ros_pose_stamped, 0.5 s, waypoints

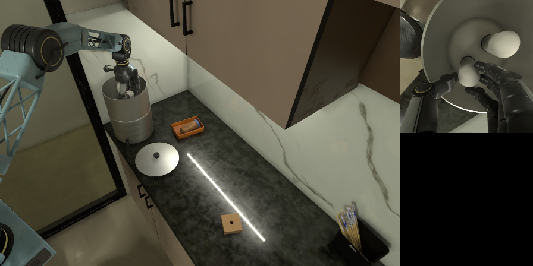R 865 280 302, 0 1 -100, 92 38 0, 42, tips 0 -28 175, 30 25 178, 0 38 178, -30 8 173. Camera 160 -621 1141, 58 39 -72, 56 -83 1
pose: {position: {x: 0.8650, y: 0.2803, z: 0.3016}, orientation: {x: -0.555, y: -0.832, z: -0.003, w: 0.004}}
gripper: {position: 0.0419}
thumb: {thumb_x: 0.0000, thumb_y: -0.0276, thumb_z: 0.1755}
index: {index_x: 0.0303, index_y: 0.0250, index_z: 0.1779}
middle: {middle_x: 0.0000, middle_y: 0.0376, middle_z: 0.1778}
ring: {ring_x: -0.0303, ring_y: 0.0083, ring_z: 0.1727}

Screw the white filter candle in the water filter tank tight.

pose: {position: {x: 0.8634, y: 0.2816, z: 0.3013}, orientation: {x: -0.867, y: -0.498, z: 0.000, w: 0.000}}
gripper: {position: 0.0273}
thumb: {thumb_x: 0.0000, thumb_y: 0.0030, thumb_z: 0.1621}
index: {index_x: 0.0303, index_y: 0.0080, index_z: 0.1719}
middle: {middle_x: 0.0000, middle_y: 0.0165, middle_z: 0.1730}
ring: {ring_x: -0.0303, ring_y: 0.0073, ring_z: 0.1722}
